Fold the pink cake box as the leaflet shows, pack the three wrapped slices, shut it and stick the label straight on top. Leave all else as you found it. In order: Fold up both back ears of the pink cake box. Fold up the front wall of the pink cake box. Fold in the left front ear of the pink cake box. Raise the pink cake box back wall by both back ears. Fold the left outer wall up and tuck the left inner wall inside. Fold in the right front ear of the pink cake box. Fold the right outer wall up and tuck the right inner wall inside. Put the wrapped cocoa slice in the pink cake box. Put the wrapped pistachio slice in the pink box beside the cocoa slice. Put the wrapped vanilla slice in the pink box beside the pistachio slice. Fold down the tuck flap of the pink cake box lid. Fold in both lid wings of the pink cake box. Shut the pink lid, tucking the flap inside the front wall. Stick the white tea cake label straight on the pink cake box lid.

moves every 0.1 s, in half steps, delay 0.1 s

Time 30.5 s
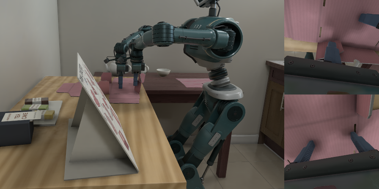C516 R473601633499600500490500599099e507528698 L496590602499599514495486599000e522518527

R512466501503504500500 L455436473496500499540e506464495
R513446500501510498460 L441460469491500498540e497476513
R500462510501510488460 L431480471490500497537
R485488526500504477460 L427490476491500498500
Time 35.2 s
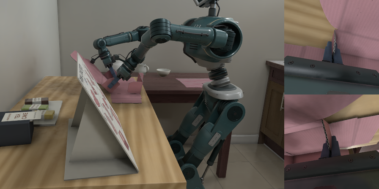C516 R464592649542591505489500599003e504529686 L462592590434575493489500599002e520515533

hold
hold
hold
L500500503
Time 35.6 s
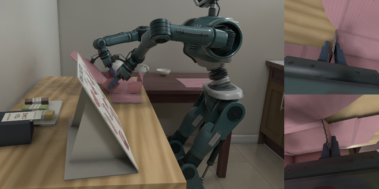C516 R464592649543590505489500599002e504529685 L462592589434574492488500599024e520515533

hold
L502498501
L514484501
R500502500499498504500 L532464502e507472491
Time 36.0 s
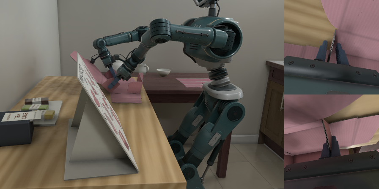C516 R464592649543590505489500599002e504529685 L462592590434574492488500599024e520514532

R504506501500498520500 L548446504e511458489
R509510502498500539500 L556438503501500498486e517454478
R512514504495500552500 L558442477514502485500e538460438
R513516503493500558500 L556454445528502474481e566472389
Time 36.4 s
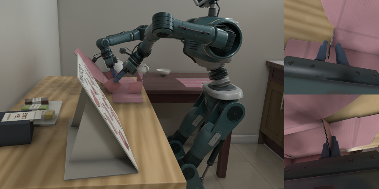C516 R465593649530595504488499599002e505527694 L471582590434574492488500599019e522507530

R514518498493500561500 L553480425536502480500e585500368
R512518497493500558500 L553508419535502491500e594526376
R508518499493498551500 L552530417531500499500
R506516499495498542500 L552538417530500503500
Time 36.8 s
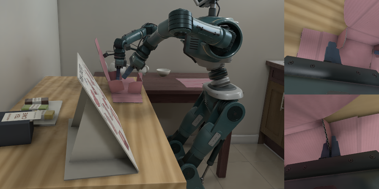C516 R468597649488599499489500599002e513524712 L483577577443582511489479597000e539506505

R504514498496500528500 L554540418528500507500
R502512497498500516500 L555540416528498507500
L554540418529498505500
R500504500 L551540418526498505500
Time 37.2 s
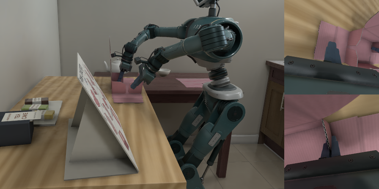C516 R469600649466594496488500599002e517526717 L496586558440574530490455589000e574521483

L533526445518498504500
hold
hold
L499500502
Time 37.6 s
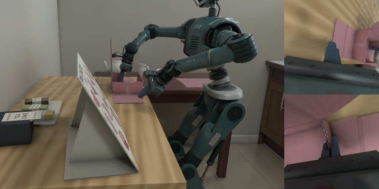C516 R469600649466594496488500599002e517526717 L502590549438568538490445583000e586524481

L500504500
R499500502490500500500 L499530504504498501500
R499496504483500499500 L497558513507498501500
R498494503486500499500 L498550516
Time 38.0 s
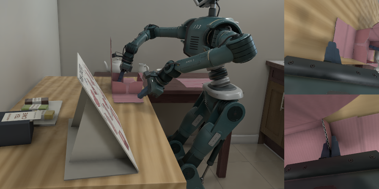C516 R469600649467594494488502599002e517526718 L501592549437568538490445583000e585525481

L499522514
L498504519
L498500529
R500500500 L496500535
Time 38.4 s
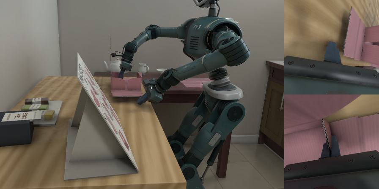C516 R469599649467594489488508599002e519527721 L501599554437567539489443581000e578528483

L494500533
R501508498506500502500 L493500528502500501500
R500514497515500504500 L491496521
R502512491513498503500 L486468525
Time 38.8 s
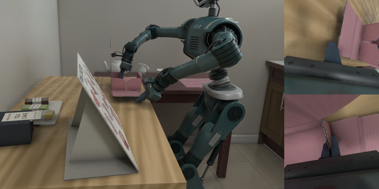C516 R468600650466594493490504599002e517527718 L500599559437567539489443581000e573529484

L481436531500500500515
L476420537e465464509
L469424539500500500530
L464434543
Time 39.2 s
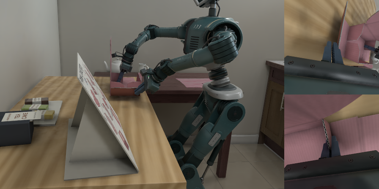C516 R468600650464593497490500599002e517527717 L496586565437567539489443581013e568523485

L459440549503500500527
L455454551
L456464550500500500524
L456476550
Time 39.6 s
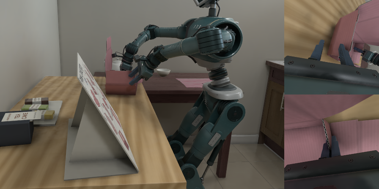C516 R468600649465593496489500599002e517527717 L489576573437567539489442581045e558519489

L459486549
L473500547496500499500e445488538
L486508545490500500512e447488542
L493516545488500499500
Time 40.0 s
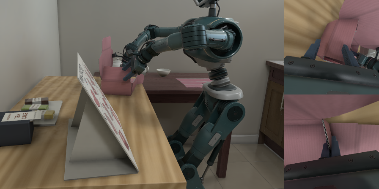C516 R468600649465593496489500599002e517527717 L481573585437569537489445583064e543516500

L495524549490500500505
L493532548
L494544543498500499500
L495548532
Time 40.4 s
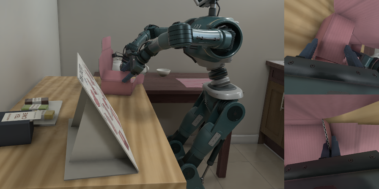C516 R468600649465593496489500599002e517527717 L480578593437571533489450586073e535518507

L500556526e479530524
L498562522495502496500
L499558517487504495495
L502554514479504491500
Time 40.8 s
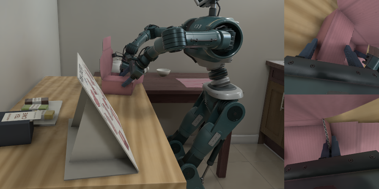C516 R468600650464593498492499600003e517527717 L479585596436572528488454588075e530522512

L502552507472502491484
L502550504469502491500
L503546502467502490490e470492558
L504544498466504489490
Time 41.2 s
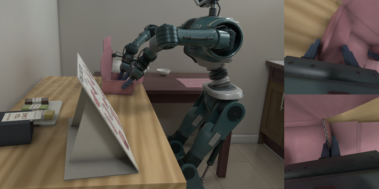C516 R468600651464593498492499600002e517527717 L479590595438578508486479597056e523519525

L501530498467502490490
L501518496478502493490
L498512493488502496490
L497508490494500498490
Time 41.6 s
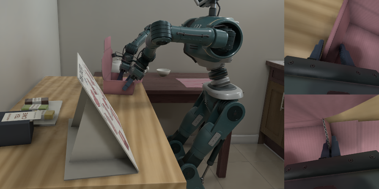C516 R467600651464593498492499600002e517527718 L480594593443582491487502599039e520516532

L496506492496498499490
L497504495497498500490
L494504501499500502490
L495504503500500500490
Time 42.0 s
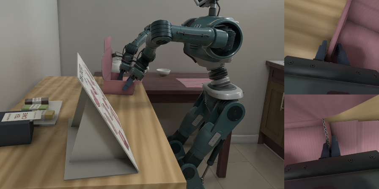C516 R467600651464593498492499600002e517527718 L481594591444582489487504599027e520516531

L494506505498498499490
L492506507498498499490
L494506508498498499491
L494506505498496499492
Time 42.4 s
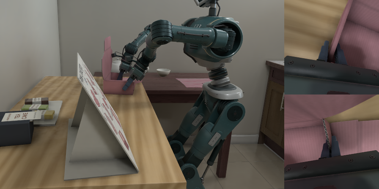C516 R467600651464593498493499600003e517527718 L481594591443581491489503599016e521516530

L492506504497494498492
L492506504495494496492
L490506503495492496493
hold
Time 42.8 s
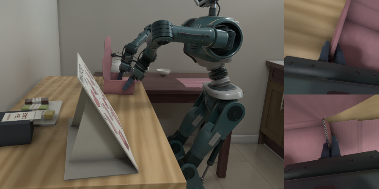C516 R467600651464593498493499600003e517527718 L481594591442581493491501600014e521516529

hold
hold
hold
L505508504
L518508506495492496500e491496528
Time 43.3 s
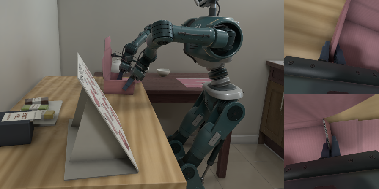C516 R467600651464593498493499600003e517527718 L481594591442581494491501600014e521516529

L527508508e492496524
L528508507495494496494
L529508508495494496495
L528508507497496495495
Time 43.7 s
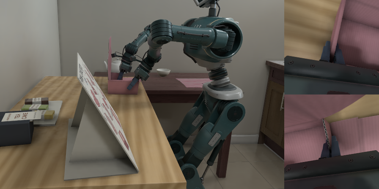C516 R467600650464593497491499600002e517527718 L488594593441581494490501600009e521516530

L518508504497496495500
hold
hold
hold
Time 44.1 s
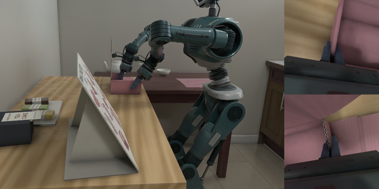C516 R468600650464593497490500599002e517527717 L490594594442581492488501599008e520516532

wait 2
R505516497 L501506498497500495510
R505524497 L500504497497498495505
R505530497
R506536499 L495502496
L485502496497500498500
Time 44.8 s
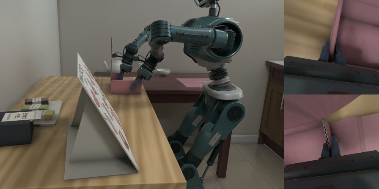C516 R468600649464593496489500599002e517527717 L491594594443581491488502599014e520516532

L474502495498500499497
L464502495498500499509
L456502498
L453502499e499494504
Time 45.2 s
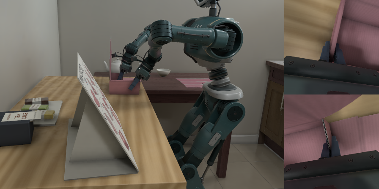C516 R468600649464593497492500600002e516527717 L488594593443582491488503599014e520516531

R511538496e498508496 L456502498
L468502503
L479504507500498500492
L485504509499498502492
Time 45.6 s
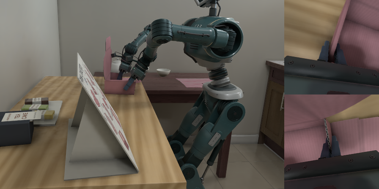C516 R467600650464593499495499600003e516527716 L482594591444582491488503599015e520515531

L485502509499498502492
hold
hold
hold
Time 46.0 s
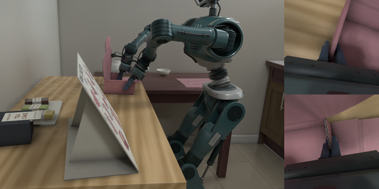C516 R467600650464593499494498600004e516527716 L482594591444582491489503599015e520515531

L487504507497496500493
L487506507497494500493
L488506506497494500494
L488506506496492499494
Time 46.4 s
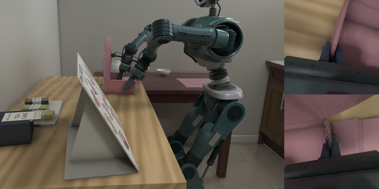C516 R467600650464593499493498600003e516527717 L482594592443582495492501600012e521515529

hold
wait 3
L489506501496504499508
L490506500498516496500
L487512497496512489500
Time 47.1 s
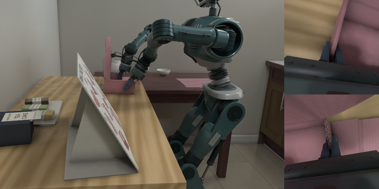C516 R467600650464593499493499600003e516527717 L482594592443582497495500600011e522515528

L483516499499506482500
L479518501499500482508
L479520501499500484500
L482522504499500489500
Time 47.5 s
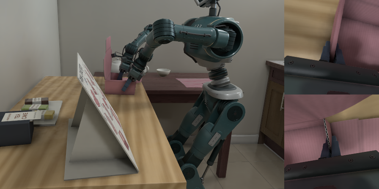C516 R467600650464593498493499600003e516527717 L480596591451587499501501600010e522515527

L482524504499500492500
L486520505
L489516504
hold
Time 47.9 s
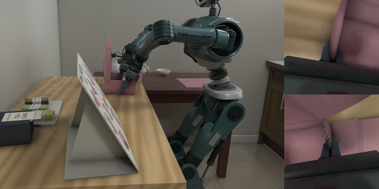C516 R467600650463593498493499600003e516527716 L478598591455589499500501600010e522516528

hold
L492506501498500506507
L491500498499500512500e501492498
L491500498499500512500
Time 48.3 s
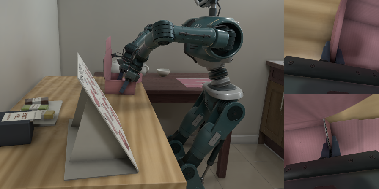C516 R467600650463593498492499600003e516527717 L478598591454589500501501600009e522516528

L491502498
L491510498
L491518498
L491524498
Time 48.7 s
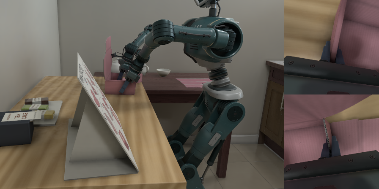C516 R467600650463593498492499600003e516527717 L478598591452587500501501600009e522516528

L492530497
L492532497
L492534497497500500510
L494536498497500500505
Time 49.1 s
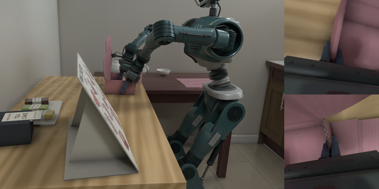C516 R467600650463593498492499600003e516527717 L477599591451587500500501600013e522517528

L492534497
L492532497
hold
hold
L488532496497498510500
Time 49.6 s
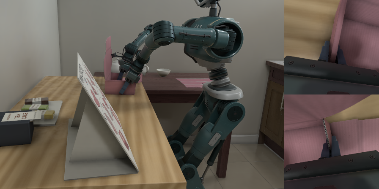C516 R467600650463593498492499600003e516527717 L478599591452587500501500600014e522517528

L484534498498498516500
L484536498496498518500
L485540496496498518500
L488542496496498515500
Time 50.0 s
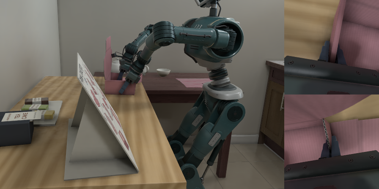C516 R467600650463593498492499600003e516527717 L477599591447585501501500600014e522518528

hold
hold
L489528494494498505500
L489510491492498504500e495498513
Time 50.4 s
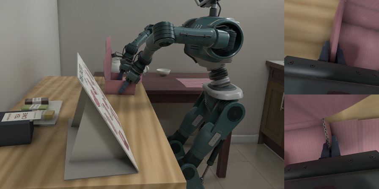C516 R467600650463593497492499600003e516527717 L476598592444583501502500600014e522518527

L487496490491496508500e496488512
L485486491493496509497
L489488491495498506500
L494492495
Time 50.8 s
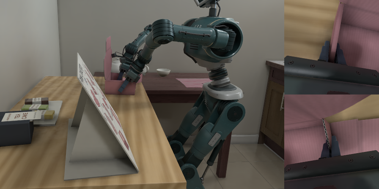C516 R467600649463593497491500600002e516527717 L476596590444583497501504600012e521515529

hold
L495500496
hold
L495502496499500502488
